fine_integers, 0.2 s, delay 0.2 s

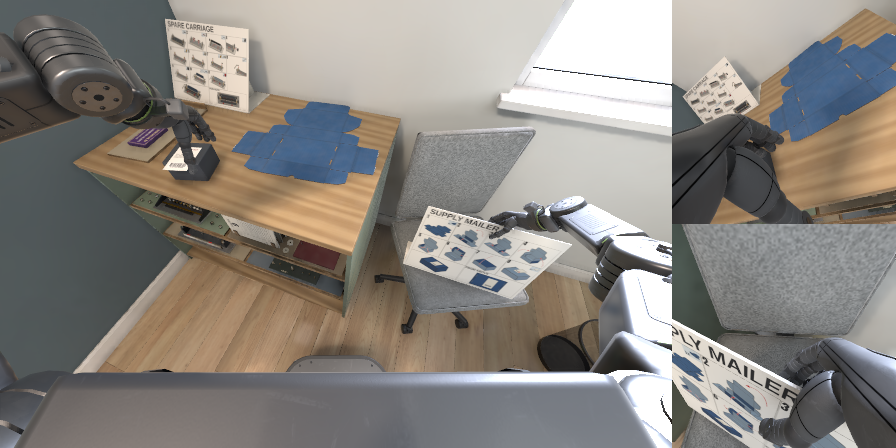R 528 -504 730, -17 55 -82, 91 -25 -34, 36, tips 12 15 104, 18 65 105, 4 62 105, -11 63 103, -24 63 92. L 499 264 1063, 0 0 -100, -100 0 0, 81, tips 13 10 103, 18 -89 104, 3 -90 105, -11 -90 102, -24 -88 86. Base. Head 0 54. Camera 126 -1 1340, 58 0 -82, 0 -100 0
52831,-50373,72991,-20971,-14575,-2461,3581,1237,1502,10408,1760,6484,10455,388,6202,10503,-1051,6291,10257,-2355,6294,9197,49858,26370,106265,22209,-22205,-27,8060,1268,1037,10330,1771,-8906,10424,335,-8956,10524,-1052,-9011,10210,-2364,-8790,8572,0,0,0,-13,9505

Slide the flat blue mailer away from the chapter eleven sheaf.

52956,-50142,73083,-20968,-14575,-2464,3609,1218,1500,10409,1754,6435,10468,383,6262,10513,-1049,6358,10253,-2355,6490,9151,49850,26384,106261,22211,-22207,-13,8060,1268,1037,10330,1771,-8906,10424,335,-8956,10524,-1052,-9011,10210,-2364,-8790,8572,2,-1,1,-12,9487
